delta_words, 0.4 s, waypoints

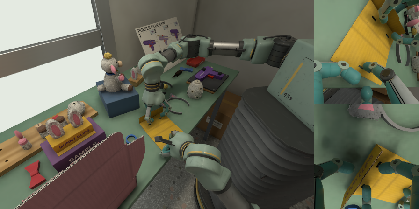R 1 500 483, 7 99 -10, 59 -12 -79, 47, tips 0 -32 133, 27 16 133, -28 16 132. L 70 504 367, -22 63 74, -18 -77 61, 10, tips 0 0 147, 17 -10 108, -17 -10 108. Base. Camera 516, 1 66 75, 100 -2 0

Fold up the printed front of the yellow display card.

R left 4 down 3 near 11 open 1t500500500i500500500m500500500 L down 7 away 1 tipnear 1 tipright 1 open 4t500493496i500500500m500500501 B500500500
